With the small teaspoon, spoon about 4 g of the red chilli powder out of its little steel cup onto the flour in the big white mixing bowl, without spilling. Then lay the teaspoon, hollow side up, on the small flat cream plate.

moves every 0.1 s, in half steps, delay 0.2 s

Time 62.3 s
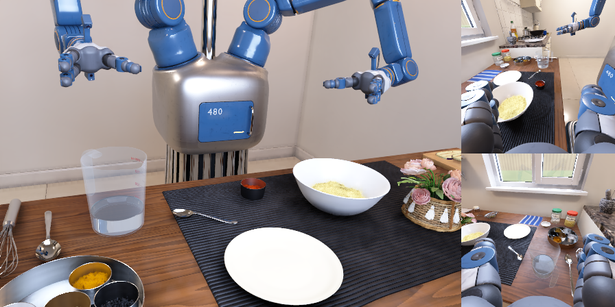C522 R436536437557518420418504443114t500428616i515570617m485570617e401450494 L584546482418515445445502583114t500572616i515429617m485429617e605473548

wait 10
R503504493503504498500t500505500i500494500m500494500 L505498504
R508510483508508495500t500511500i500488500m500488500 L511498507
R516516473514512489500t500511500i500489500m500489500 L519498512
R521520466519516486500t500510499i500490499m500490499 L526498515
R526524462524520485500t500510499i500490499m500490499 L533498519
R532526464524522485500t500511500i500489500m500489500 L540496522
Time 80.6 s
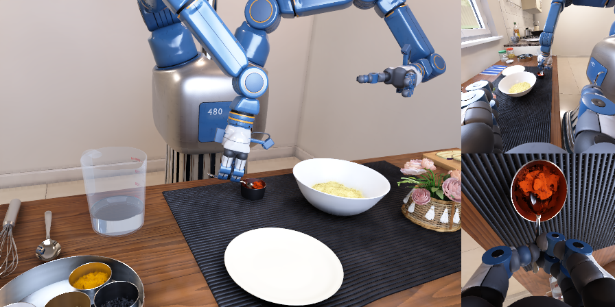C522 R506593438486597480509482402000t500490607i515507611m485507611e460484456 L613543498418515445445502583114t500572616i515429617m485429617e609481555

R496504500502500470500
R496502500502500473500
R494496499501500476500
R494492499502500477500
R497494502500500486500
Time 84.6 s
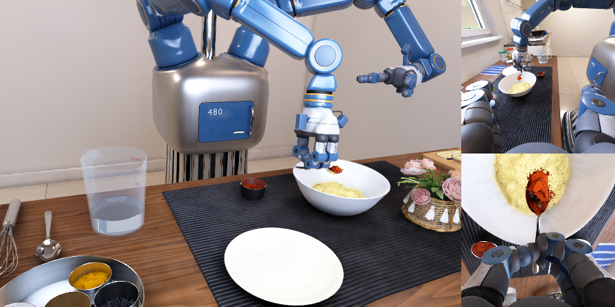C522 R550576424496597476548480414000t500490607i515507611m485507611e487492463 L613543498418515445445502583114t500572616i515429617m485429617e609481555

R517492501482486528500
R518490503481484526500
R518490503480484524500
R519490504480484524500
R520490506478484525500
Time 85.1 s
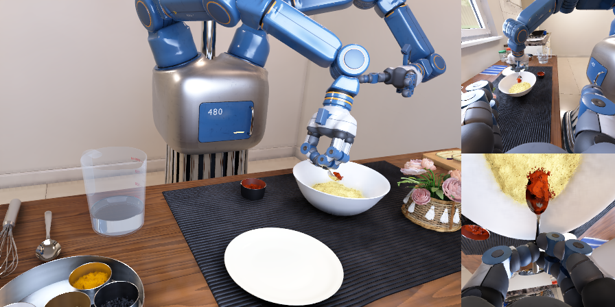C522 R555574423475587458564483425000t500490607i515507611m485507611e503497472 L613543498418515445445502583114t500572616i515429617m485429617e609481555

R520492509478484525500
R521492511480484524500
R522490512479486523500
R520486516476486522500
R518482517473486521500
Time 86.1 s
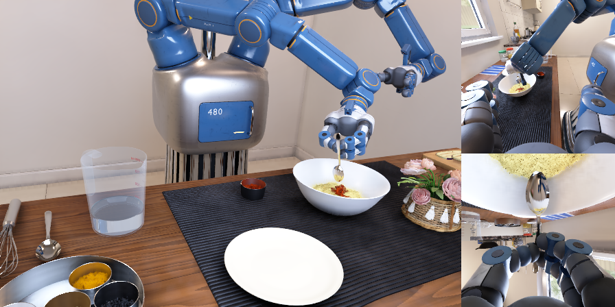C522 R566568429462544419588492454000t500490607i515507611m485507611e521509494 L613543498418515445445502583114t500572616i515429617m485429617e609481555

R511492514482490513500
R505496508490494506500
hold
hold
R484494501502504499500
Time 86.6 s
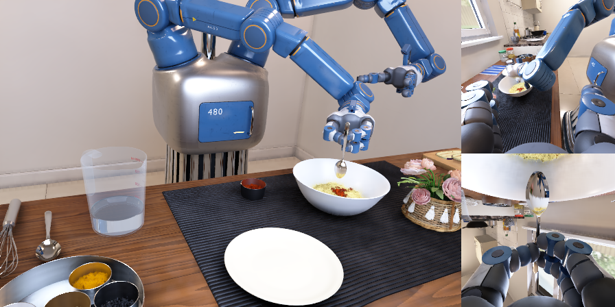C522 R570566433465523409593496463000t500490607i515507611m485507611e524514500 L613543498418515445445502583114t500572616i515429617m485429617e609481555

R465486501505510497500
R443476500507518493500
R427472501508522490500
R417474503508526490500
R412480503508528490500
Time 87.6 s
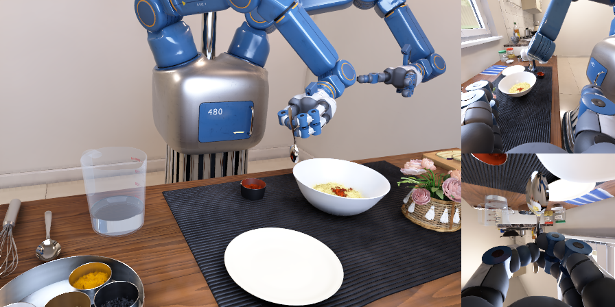C522 R538559434443539428576491435000t500490607i515507611m485507611e511488482 L613543498418515445445502583114t500572616i515429617m485429617e609481555

R435536505507522493500
R439538505507518493500
R446536504506516494500
R457528503504514495500
R472520504502510496500
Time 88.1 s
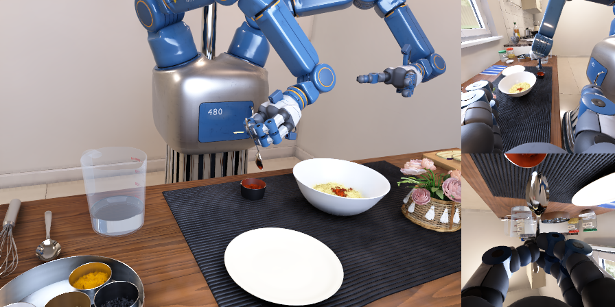C522 R519567435433549444560491420000t500490607i515507611m485507611e501485473 L613543498418515445445502583114t500572616i515429617m485429617e609481555

R487510501
R496504500502500499500
R498500501
hold
hold
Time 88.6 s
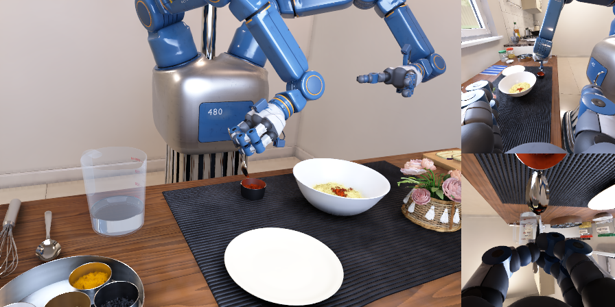C522 R512572435430552450554491416000t500490607i515507611m485507611e497487470 L613543498418515445445502583114t500572616i515429617m485429617e609481555

hold
R501518502
R503538505
R503540505
R504532502
R503528501502500496500
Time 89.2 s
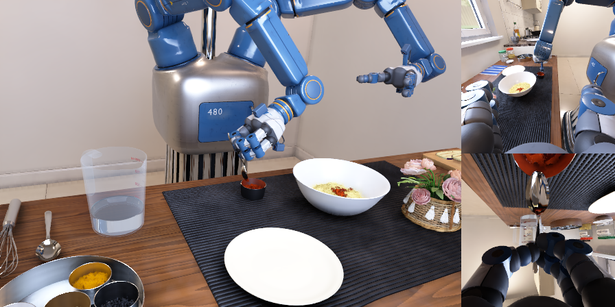C522 R512576436431552450554491416000t500490607i515507611m485507611e499490470 L613543498418515445445502583114t500572616i515429617m485429617e609481555

R501526502504500491500
R496522500507500481500
R492516498511500472500
R490514499513500468500
R490516499515500467500
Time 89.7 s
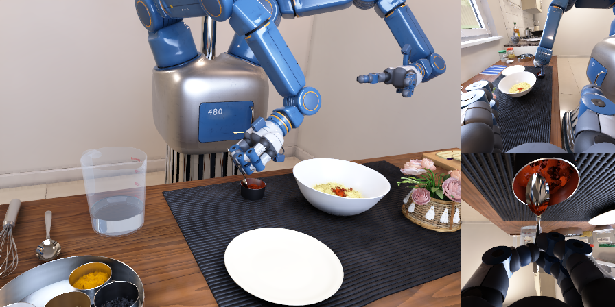C522 R512584436435558452553490416000t500490607i515507611m485507611e497493469 L613543498418515445445502583114t500572616i515429617m485429617e609481555

R493516500515500467500
R493518500515500467500
R493518500513500468500
R493518497513500468500
R492516498514500470500
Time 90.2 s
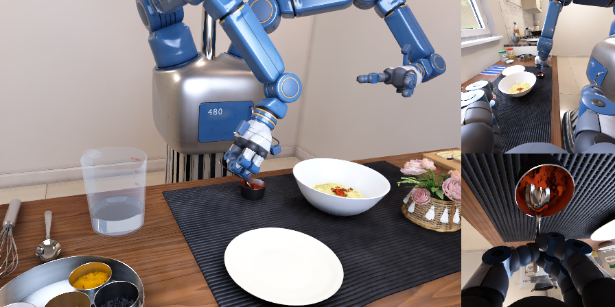C522 R510588436457582462549485414000t500490607i515507611m485508612e482486462 L613543498418515445445502583114t500572616i515429617m485429617e609481555

R488512496512500471500
R488510496512500471500
R490508495512500471500
R491508496512500471500
R492506498512500471500
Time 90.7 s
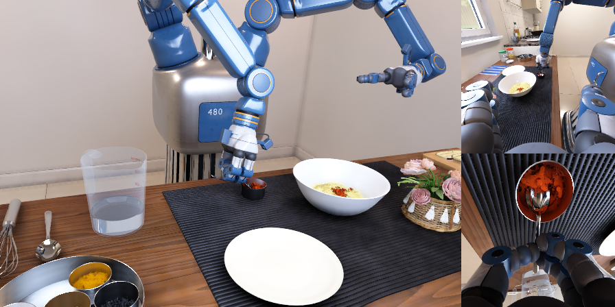C522 R508592435483595473544482412000t500490607i515507611m485507611e465483457 L613543498418515445445502583114t500572616i515429617m485429617e609481555

R492506498512500471500
R493508497512500471500
R496506498511500472500
R496502498510500475500
R496496498509500478500
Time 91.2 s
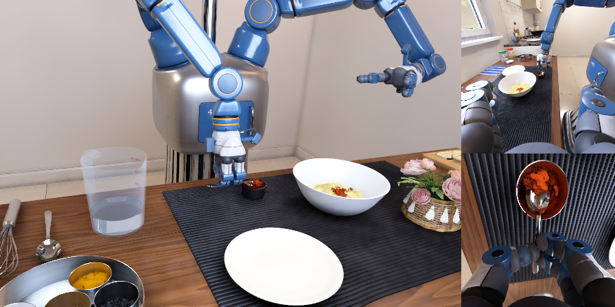C522 R505594434510598484539482410000t500490607i515507611m485507611e449484455 L613543498418515445445502583114t500572616i515429617m485429617e609481555

R498490497508500479500
R502488496
R511486495
R524480492
R531474490
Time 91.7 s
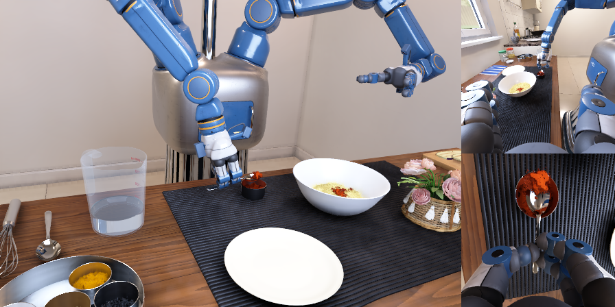C522 R505593433529595491535481408000t500490607i515507611m485507611e437487456 L613543498418515445445502583114t500572616i515429617m485429617e609481555

R536470487
R541466486
R544466484
R548470482
R552476481
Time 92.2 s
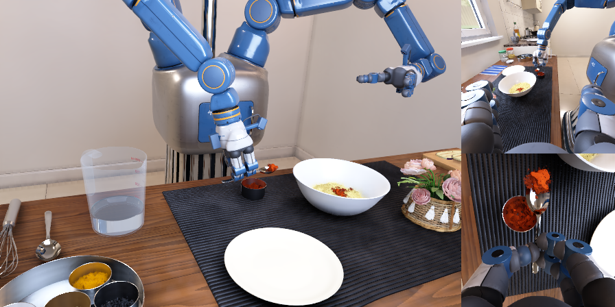C522 R514586430529595491535481408000t500490607i515507611m485507611e442485455 L613543498418515445445502583114t500572616i515429617m485429617e609481555

R557480481
R562488478498500501500
R563494477
R560496479
R552498481
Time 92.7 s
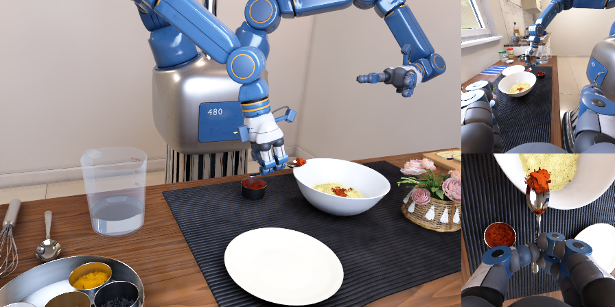C522 R529580424528596491535481408000t500490607i515507611m485507611e452488454 L613543498418515445445502583114t500572616i515429617m485429617e609481555

R538498485
R525498491
R511498495
hold
R500500500
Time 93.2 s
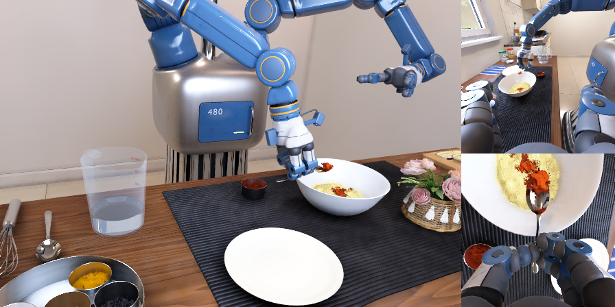C522 R542580419528596491535481408000t500490607i515507611m485507611e463494455 L613543498418515445445502583114t500572616i515429617m485429617e609481555

hold
hold
hold
R501496497496496509500
R503494493492492517500
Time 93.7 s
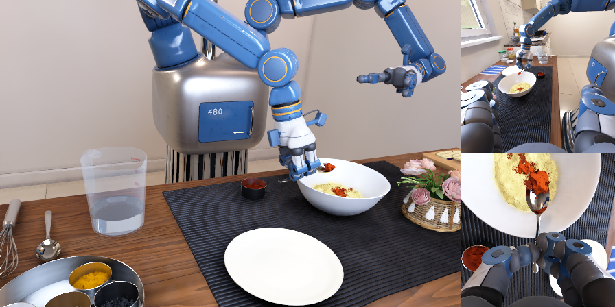C522 R542580419528596491535481408000t500490607i515507611m485507611e464495455 L613543498418515445445502583114t500572616i515429617m485429617e609481555

R506492491486490523500
R506490491484488527500
R508490490483486530500
R511490491483486530500
R514492491483486530500
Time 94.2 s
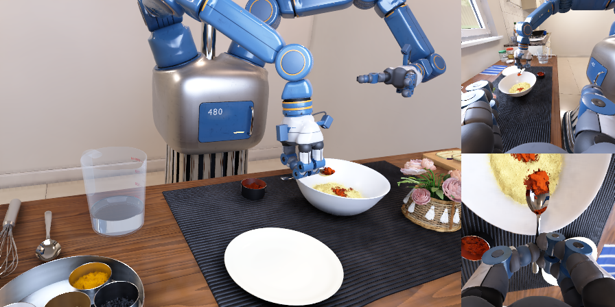C522 R543578417510598482547480414000t500490607i515507611m485507611e476493458 L613543498418515445445502583114t500572616i515429617m485429617e609481555

R512492493483486530500
R515492493482488528500
R517492497481488526500
R517490501481486526500
R517488504480484524500
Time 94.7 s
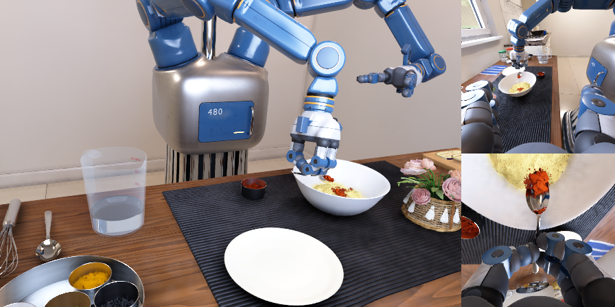C522 R547576414489594468562482424000t500490607i515507611m485507611e489494464 L613543498418515445445502583114t500572616i515429617m485429617e609481555

R519490507477484524500
R519490507476484522500
R520492509477484524500
R520492509477484524500
R519492512476486522500
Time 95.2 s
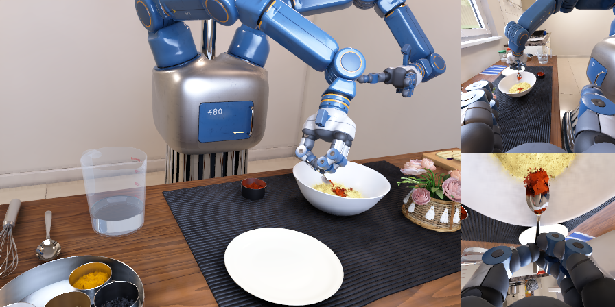C522 R552574415474581447576484437000t500490607i515507611m485507611e502496472 L613543498418515445445502583114t500572616i515429617m485429617e609481555

R520492513477486519500
R520492516475486520500
R518490517472486520500
R517490520473486517500
R516492521473486517500
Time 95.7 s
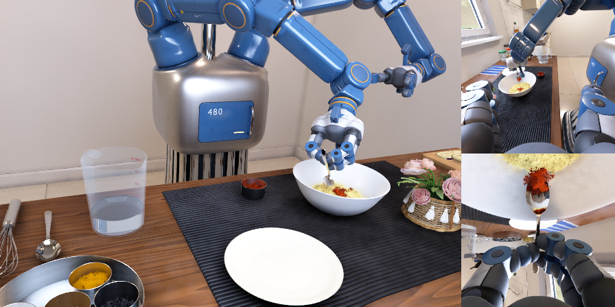C522 R557572419468560427587489452000t500490607i515507611m485507611e512500481 L613543498418515445445502583114t500572616i515429617m485429617e609481555

R514494522472486520500
R514496522474486519500
R512498519476488515500
R510498515481492512500
R505498508490496506500
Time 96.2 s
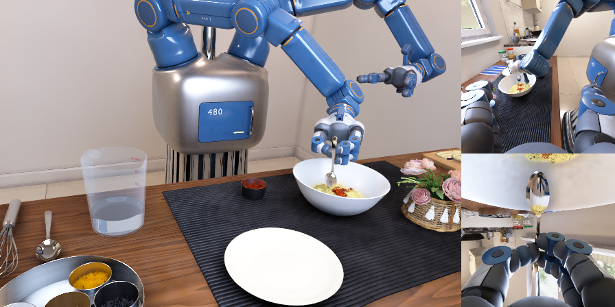C522 R562570424471533410594494467000t500490607i515507611m485507611e519504490 L613543498418515445445502583114t500572616i515429617m485429617e609481555

hold
hold
R492494491503502493500
R483488480507504489500
R474482467512506481500
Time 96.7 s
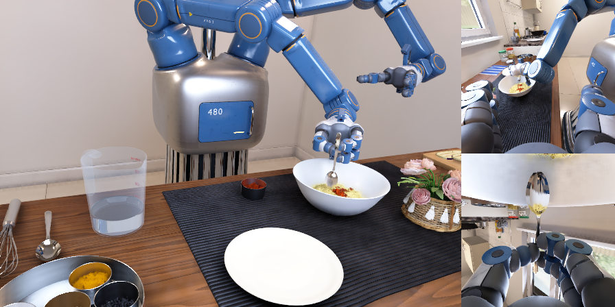C522 R563570426473523407596497471000t500490607i515507611m485507611e521507493 L613543498418515445445502583114t500572616i515429617m485429617e609481555

R469476458515508474500
R465474456515510472500
R464476454517510470500
R464480454517510470500
R464484454517512470500
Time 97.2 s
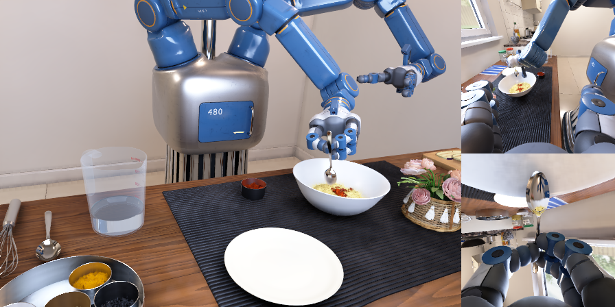C522 R556565417473538412592482464000t500490607i515507611m485507611e513495483 L613543498418515445445502583114t500572616i515429617m485429617e609481555

R464494454517512470500
R465502456516510469500
R466508457516510469500
R465514459517510470500
R467516459517510470500
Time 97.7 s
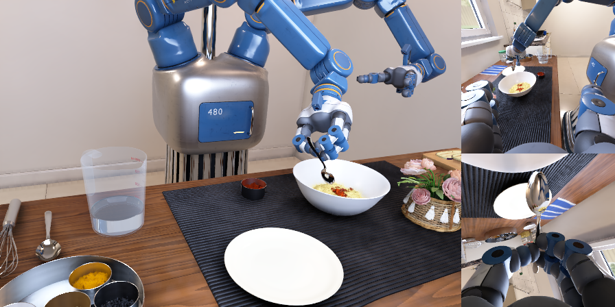C522 R547562404479559422579463451000t500490607i515507611m485507611e499486472 L613543498418515445445502583114t500572616i515429617m485429617e609481555

R467516459515510472500
R468520461517510470500
R471522461516510469500
R472524463514510470500
R472532463516508469500
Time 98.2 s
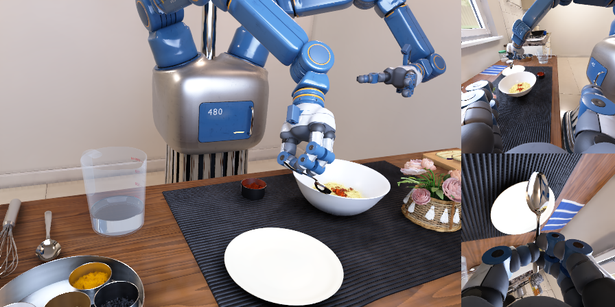C522 R537567392491575435561452437000t500490607i515507611m485507611e485487463 L613543498418515445445502583114t500572616i515429617m485429617e609481555

R473542465516508469500
R476550465517510470500
R479556466517510470500
R480558468515510472500
R480554472514508473500
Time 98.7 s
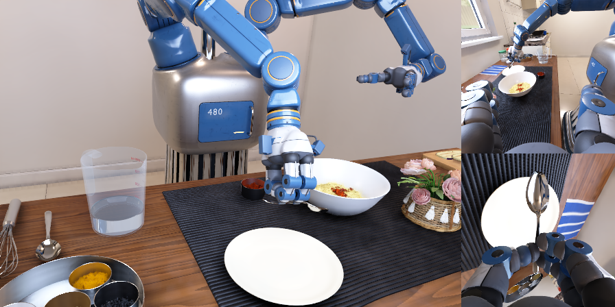C522 R530577382509584447539448424000t500490607i515507611m485507611e473497457 L613543498418515445445502583114t500572616i515429617m485429617e609481555

R484552475513508475500
R489548483508506483500
R495544492505504490500
R498534497
R500528500499500498500
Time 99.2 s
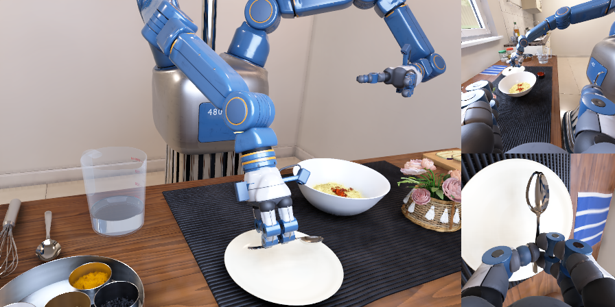C522 R525593375525587457521452415000t500490607i515507611m485507611e470516456 L613543498418515445445502583114t500572616i515429617m485429617e609481555

R500518500
R500510500
R500502500
hold
hold
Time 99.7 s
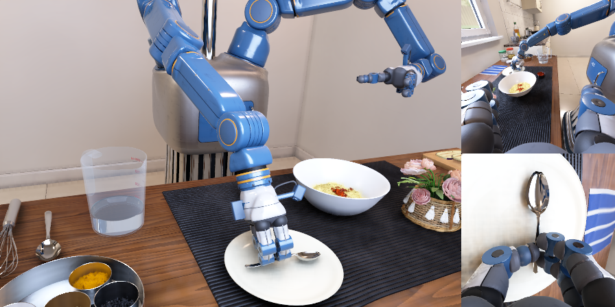C522 R525600374527586457519451415000t500490607i515507611m485507611e473524459 L613543498418515445445502583114t500572616i515429617m485429617e609481555

R498498501
R498494501t500494502i500506501m500507501
R500492500t500480505i500519503m500521504
R500490500t500473505i500531503m500528503
R501488502t500474503i500527502m500528501
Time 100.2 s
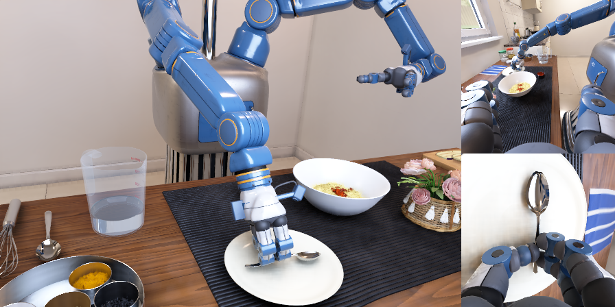C522 R525599374526586457519452415000t500490607i515508611m485508611e472524458 L613543498418515445445502583114t500572616i515429617m485429617e609481555

R498486501t500481501i500520500
R499478503t500484500
R498464504502502499500t500487499
R495450510502508496500t500495500
R489444521500516493500t500501500
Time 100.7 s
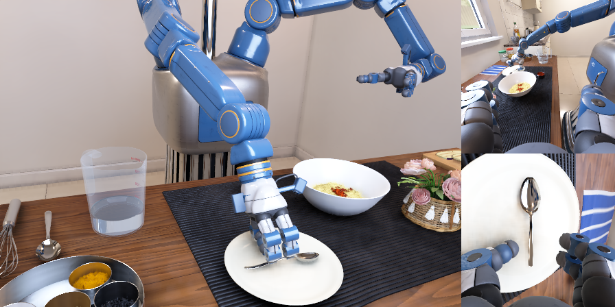C522 R525595374526586457519451415055t500460612i515538614m485538614e470519457 L613543498418515445445502583114t500572616i515429617m485429617e609481555

R484442531503522489500
R484442538504528488500e468402499
R483440541504530488500e482402504
R483440541505530485500t500501500
R481442541505530485500
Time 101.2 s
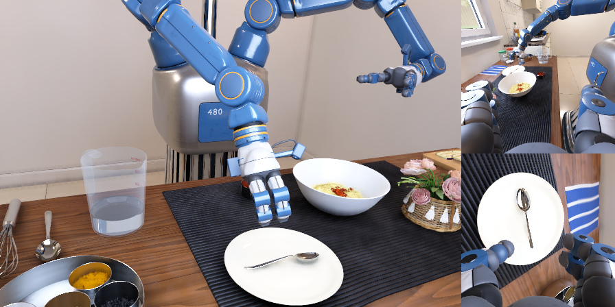C522 R522580380525585454501452412061t500457612i515541614m485541613e460498454 L613543498418515445445502583114t500572616i515429617m485429617e609481555

R481446538506528487500
R489466524505518492500
R498488508
R501500502500502500500
hold
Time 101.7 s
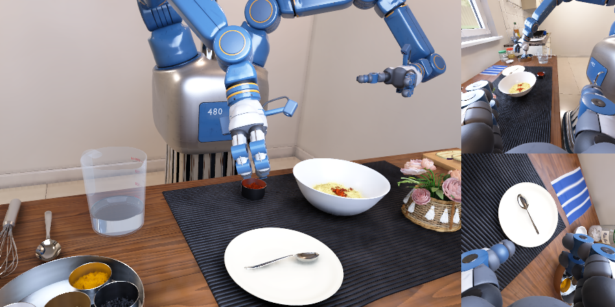C522 R517566390523584451474457414060t500458612i515541614m485541613e455477457 L613543498418515445445502583114t500572616i515429617m485429617e609481555

hold
hold
hold
hold
hold
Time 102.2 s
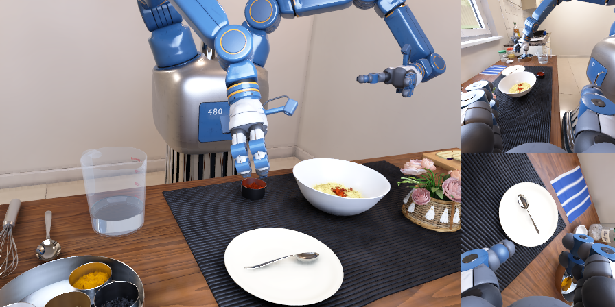C522 R518566390523584451473457414060t500458612i515541614m485541613e455477457 L613543498418515445445502583114t500572616i515429617m485429617e609481555

hold
hold
hold
hold
hold
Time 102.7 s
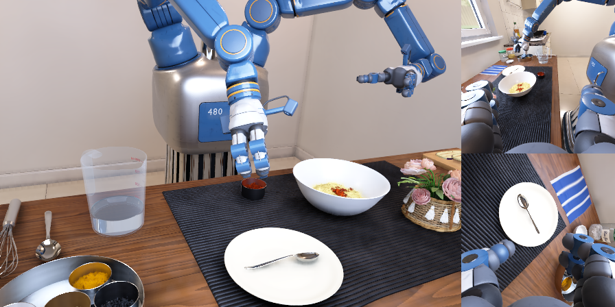C522 R518566390523584451473457414060t500458612i515541614m485541613e455477457 L613543498418515445445502583114t500572616i515429617m485429617e609481555

hold
hold
hold
hold
hold
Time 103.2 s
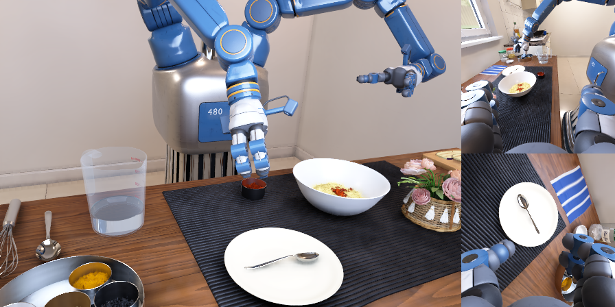C522 R518566390523584451473457414060t500458612i515541614m485541613e455477457 L613543498418515445445502583114t500572616i515429617m485429617e609481555

done
